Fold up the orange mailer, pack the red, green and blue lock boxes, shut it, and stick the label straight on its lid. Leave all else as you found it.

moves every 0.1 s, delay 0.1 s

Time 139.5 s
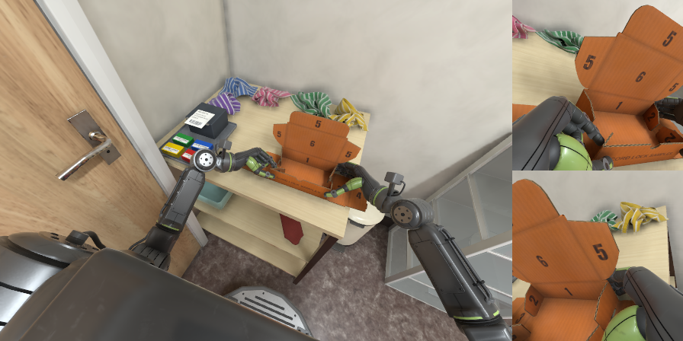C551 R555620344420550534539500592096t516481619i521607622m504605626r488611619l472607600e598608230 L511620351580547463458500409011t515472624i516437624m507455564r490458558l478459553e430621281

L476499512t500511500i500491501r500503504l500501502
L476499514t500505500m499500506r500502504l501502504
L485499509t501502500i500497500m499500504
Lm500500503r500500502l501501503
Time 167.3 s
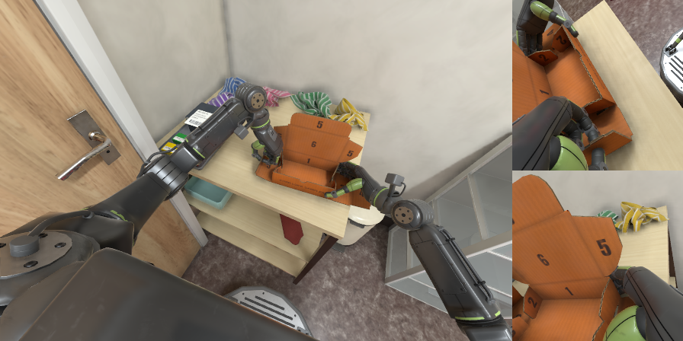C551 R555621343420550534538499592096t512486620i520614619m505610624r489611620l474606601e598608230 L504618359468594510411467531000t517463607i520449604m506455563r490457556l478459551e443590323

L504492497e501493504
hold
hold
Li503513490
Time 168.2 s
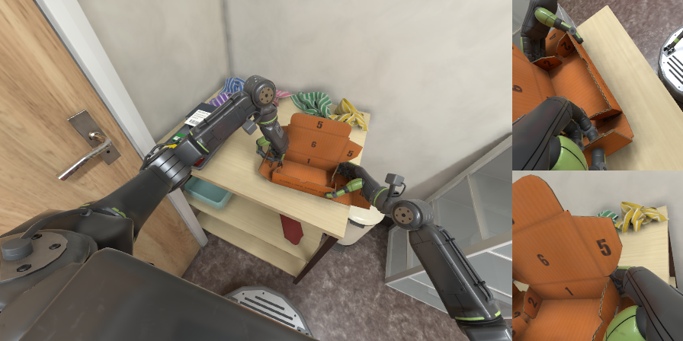C551 R555620343420550534538499592096t512486620i520614619m505610624r489611620l474606601e599608230 L507614358464592512413462530000t517463607i520449604m506455563r490457556l478459551e445586326

Rt497507502i501494503m500488502 L512493495501500503500e509490505
L512494495501501502500e509491505
L511495495501500501500e507494503
Rt500509502m500489502r499497501 Le506497502
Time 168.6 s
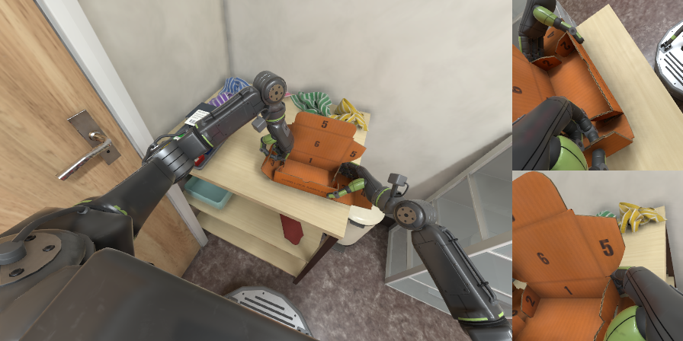C551 R557620343420549534539499592096t509484620i519615618m505610624r489611620l474606601e599607229 L509612357460591513414458529000t517465608i520451603m506455563r490457556l478459551e447582328

L504499497499501497500t502486492i502506495
Rt502509502 L496501500498501492500t500498499i500500501
L493501501497500489500t500501500i500497501
L494501501496500488500t500503499i499495500
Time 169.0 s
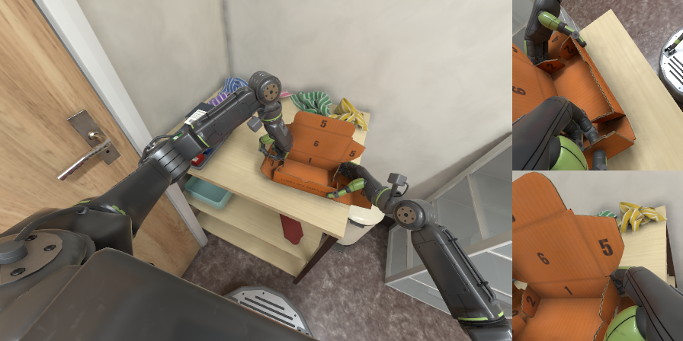C551 R556620343420549534538499592096t511486621i520615618m505610624r488611620l474606601e598607230 L508612358469594510411467531000t517467608i520450604m506455563r490457556l478459551e442584327

L497501501496500488500t500505500i498491501m500500502r500501502l500501501
L497501501496500488500i498491502m500501506r500503503l500501503
L496501501496500487500t500504498i498492503m500501504r500502506l500501503
L491502502496500486500i499494502m500502505r500500504l501501506
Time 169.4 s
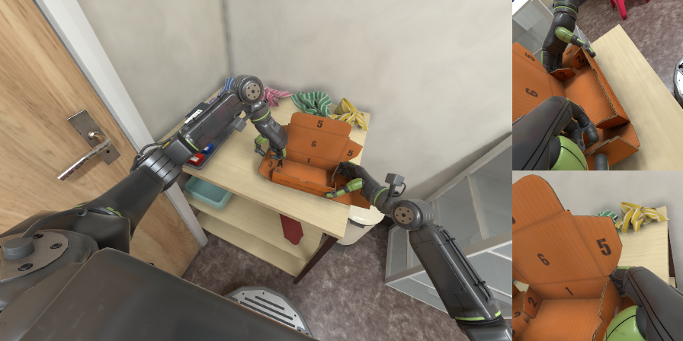C551 R555620343420550534538499592096t512486621i521615618m505610624r488611620l474606601e598608230 L508613358487599504406487533009t517472608i518440606m506456567r490460560l478460553e437588324

L487501504496500485500t500505498i499494501m500502504r500500503
L487499504496500485500t500504499m500500506r500500502l500501504
L489494504496499485500t500506499i499495501r500500502
L492486502496500486500t500502500r500500502
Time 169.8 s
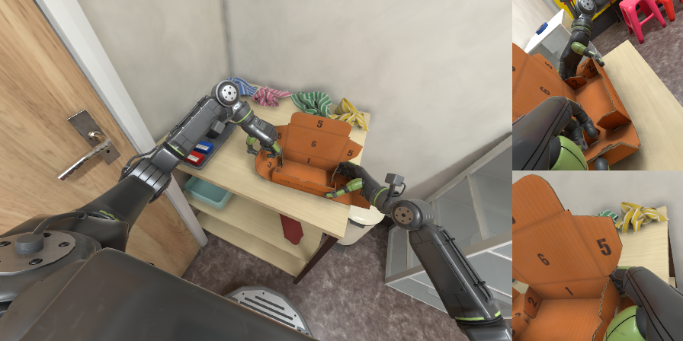C551 R555620343420550534538499592096t512486621i521615618m505610624r488611620l474606601e598608230 L504613359510599497406511532017t517478606i517433607m506457573r490459563l478461559e430592320

L492480502496500487500t499502500i499495500r500500502
L492479502496500488500t499501501l501500501
L487483504496500488500t499502501i499494500r500500501
L478493507496500489500
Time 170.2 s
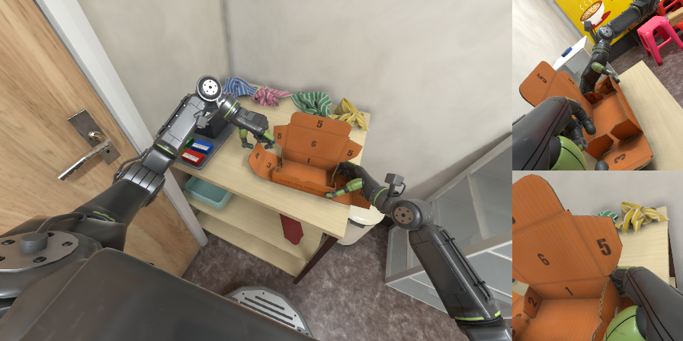C551 R555620343420550534538499592096t512486621i521615618m505610624r488611620l474606601e598608230 L500605361529595490410530531023t516480606i517428608m506457574r490459565l479461560e427593319

L477501507497500493500t500501500
Rt499507502m499488502r500496501l498498501 L488502503499500497500
hold
hold
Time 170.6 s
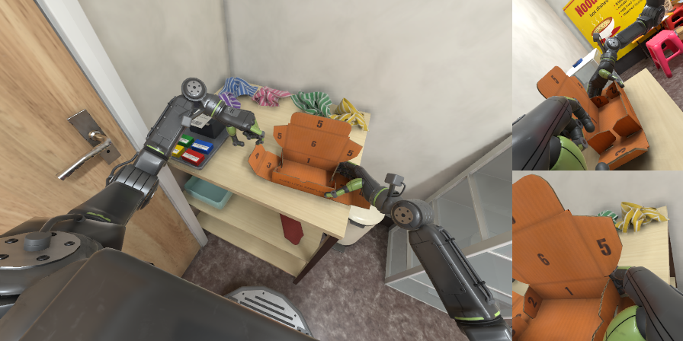C551 R555620343420550534538499592096t512485621i521615619m504610624r489611620l474605601e599608230 L495605363536593488412538530025t516481606i516425608m506457574r490459566l479461560e424593317

hold
Ri500493503m500489501r500498501l498500500
Lt500501501i500500501m500500501
Lt501504507i500494509m499499510
Lt503514515i501483516m498490530
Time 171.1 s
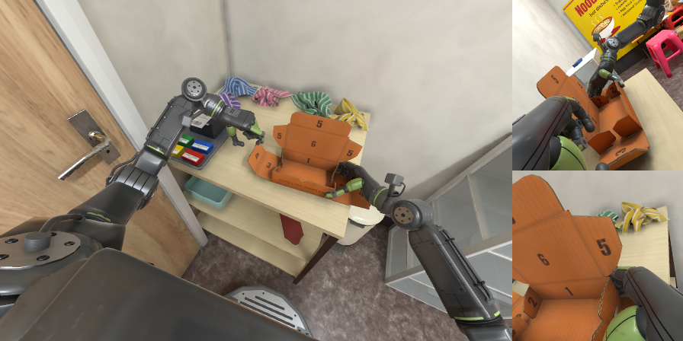C551 R555620344420550534538499592096t512485621i520615619m504610624r489611620l474605601e598608230 L495605363535593488412537530027t516482609i516423611m506457577r490459566l479461560e424593317

Lt502523516i503475514m499462546
Lt498525509i505482507m500447539
Lt499517501i506489500m502457519
Lt497508499i505496499m502473502
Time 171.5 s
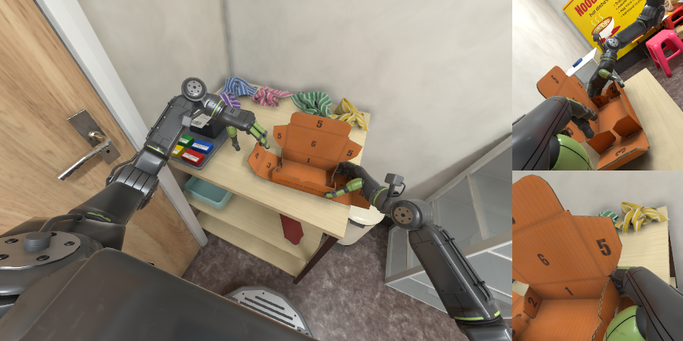C551 R555620344420550534538499592096t512485621i520615619m504610624r489611620l474605601e598608230 L495605363535593488412537530092t517509624i521397625m505408626r490459566l479461560e424593317

Lm501486499
hold
hold
Le505502500
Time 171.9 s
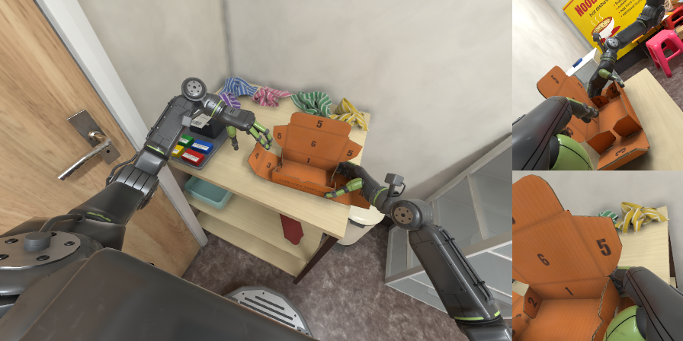C551 R555620344420550534538499592096t512485621i520615619m504610624r489611620l474605601e598608230 L495605363535593488412537530096t515512623i524396625m506394626r490459566l479461560e424593317

Le513507498
Le520511497
Le523512497
Le525511498
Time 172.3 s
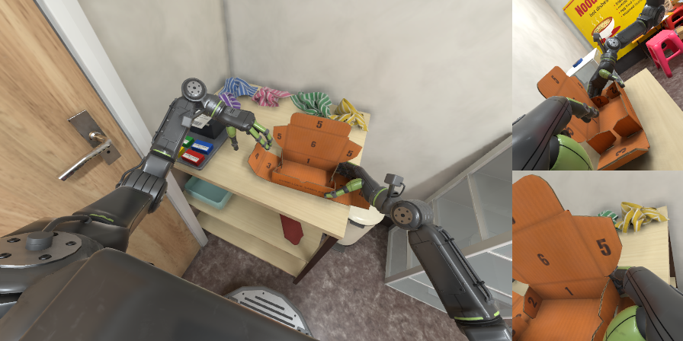C551 R555621344420550534538499592096t512485621i521615619m504610624r489611620l474605601e598608230 L495606363535593488412538530096t515512623i524396625m506394626r490459566l479461560e432598316

Rt498508502r500497501l498499501 Le524508498
L500500499
hold
L499499499
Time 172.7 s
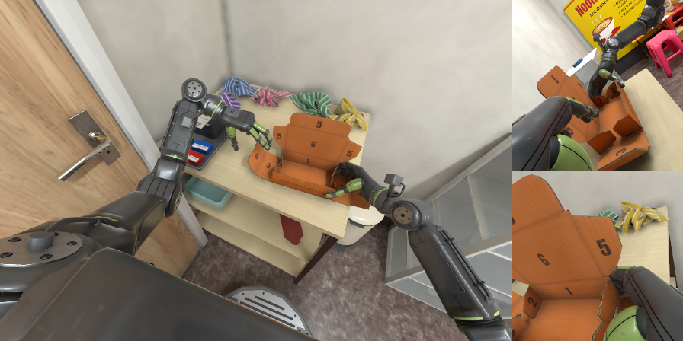C551 R555621344420550534538499592096t512485621i520615619m504610624r489611620l474605601e598608230 L495606363535593488412537530096t515512623i524396625m506394626r490459566l479461560e438600315

hold
hold
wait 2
R500502499t499511502l498498501 L498499504499501498500t500494502i500505501m500505500
R499503500t499513503i500492504m500488502r500496501 L495499508499501496500t500491502i500505501
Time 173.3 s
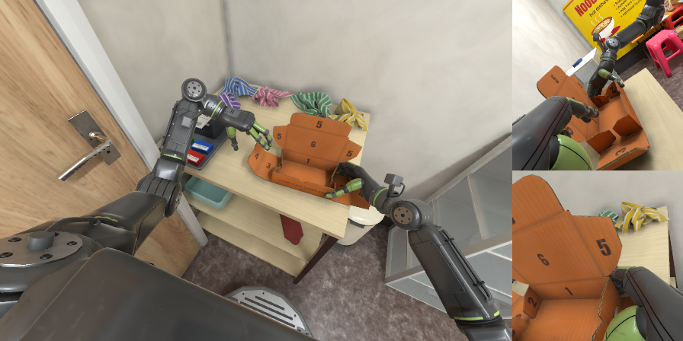C551 R555621344420550534538499592096t512485621i521615619m504610624r489611620l474605601e598608230 L495606364536592487413538530096t515511623i524398625m506395625r490459566l479461560e438599316

L492499508499501495500t500492501i500503500m500504500e494494505
Rt498512503i500491504 L489501506499500496500i500504499m500505500e489495503
Rr499497501l498499501 L488505505499500496500t500497500e487497501
L489508504499500495500t500496500i500504498m500505500e487497499
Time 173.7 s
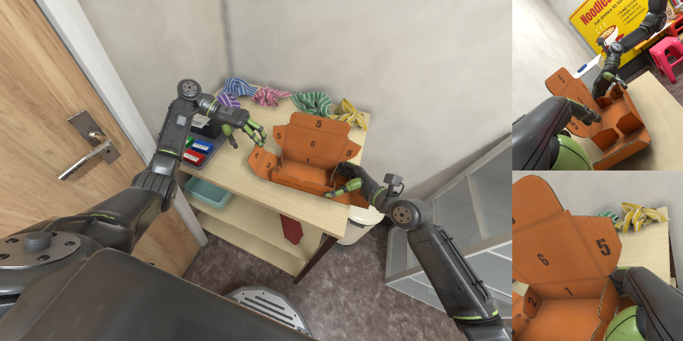C551 R555621344420550534538498592096t512485621i521615619m505610624r489611620l474605601e598608230 L491606367542589485416545530083t515502625i523407627m506402625r490459566l479461560e434597317

L489510503499500496500t500496500i501499499m500505500e490499499
R500503499 L489510503499500496500t500497500i501502500m500505500e495500499
L490510503498500496500t500497500i500504500m500505500e497500499
L491509503498500496500t500496500i500504500m500505500e498499500
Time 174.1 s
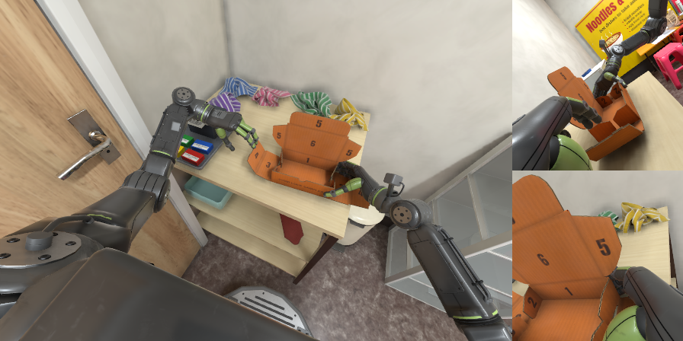C551 R555621344420550534538498592096t512485621i521615619m505610624r489611620l474605601e598608230 L487611369548586483419551529074t515498625i524410626m506408625r490459566l479461560e431597317

L492510502499500496500i500503500m500505500e499500499
Rt497513502i499491503r500497501 L494510502499500496500t500497500i500504500m500505500
L495510501499500496500t500497500m500505500
L497509501499499496500t500497500i500504500m500505500
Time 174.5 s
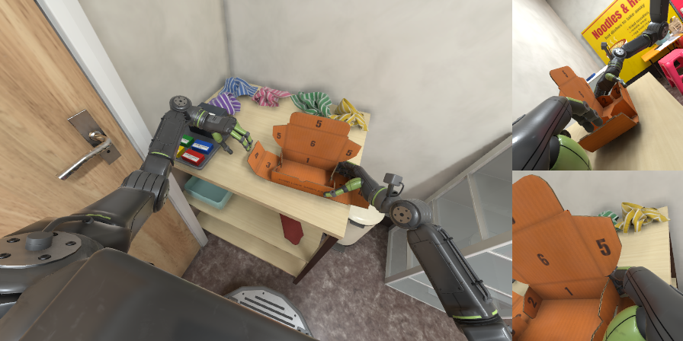C551 R555621344420550534538498592096t513486621i520614619m505610624r489611620l474605601e598608230 L484616370553582481422557528064t515494625i524414626m506414625r490459566l479461560e431597317

L502508499500500500500t500497500i500504500m500505500
L507507497502500506500t500491500i500504500m500505500
L510505496504500511500t500496500i500505500m500505500
L510504495504500514500t500497500i500505500m500505500
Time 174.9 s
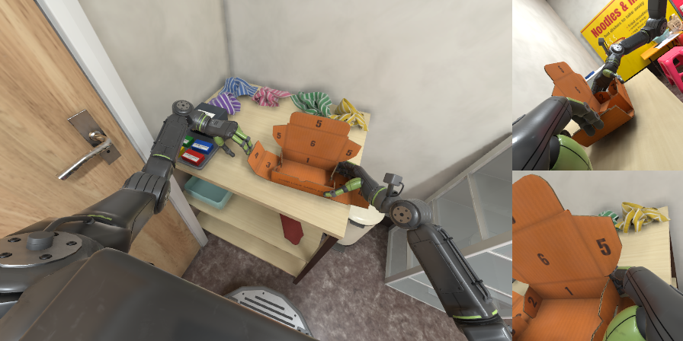C551 R555621344420550534538498592096t513486621i520614619m505610624r489611620l474605601e598608230 L486620369548586483419550529052t515487625i524419626m506421626r490459566l479461560e431598316

L509502496504500513500t500497500i500505500m500504500
Rt496512502l498498502 L507502497503500510500t500496500
L506502497503500509500t500496500
L506502497503500508500t500498500i500502500m500501500
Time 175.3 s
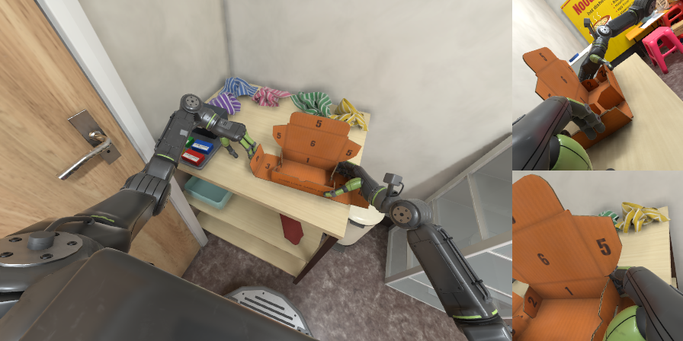C551 R555621344420550534538498592096t512486621i520614619m505610624r489611620l475605602e598608231 L488620368533594488412535531044t515484625i524424626m506425625r490459566l479461560e431598316

Ri500492503l498495503 L508503496500500501500t500492499i500506499m500505499r500500499l500500499
L511503495497500493500t501485497i499509498m500509498r500500497l500500497
L512503495496500489500t501481496i499510498m500509498
L512502495496500488500t500504501i500496501m500496502r500500502l500500501
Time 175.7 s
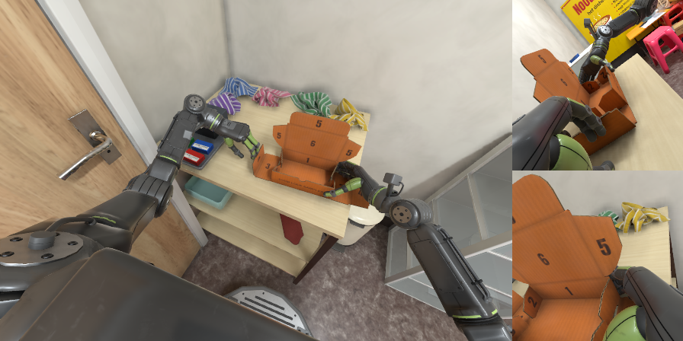C551 R555621344420550534538498592096t512486621i520614619m505610624r489611620l475604602e598608231 L492620367540591486415542530022t516470622i523433624m506432623r490459563l479461557e433600315

L510501495495500488500r500500502l500500502
L508499496495500487500m500491502
L507498497495500486500m500495501r500500501
L507497497497500486500
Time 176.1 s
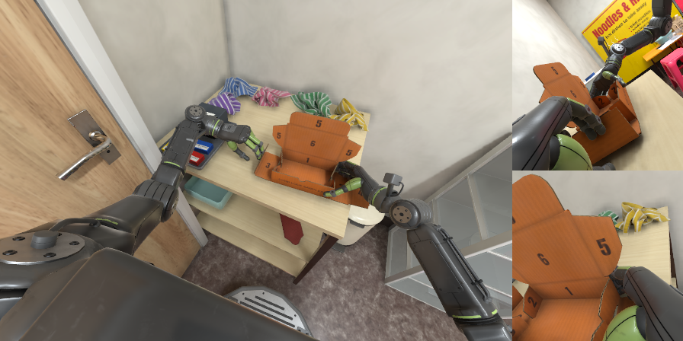C551 R555621344420550534538498592096t512486621i520614619m505610624r489611620l475604602e598608231 L497619365557579479425561526039t515480625i523427626m506424626r491459565l479461559e436602313

L511494495502501490500
Rt495512502r500496501l498497502 L514492493507501495500m500501500
L515494491509500495500m500502500
L515498490509500494500m500503499
